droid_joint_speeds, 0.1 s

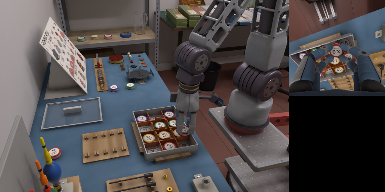R joints -15 2 139 0 40 -57, 630 82 71, 0 -1 -100, 30 95 -1, 17, tips 19 -17 147, 18 17 147, -18 14 146, -18 -17 147. Torso joints 262. Camera 903 634 583, -20 -82 -54, -97 24 0

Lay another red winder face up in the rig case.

[-0.18, 0.06, -0.07, 0.06, 0.03, -0.69, 0.98, 0.000, 0.000, 0.000, 0.000, 0.000, 0.000, 0.000, 0.000, 0.000, 0.000, 0.000, 0.000, 0.000]
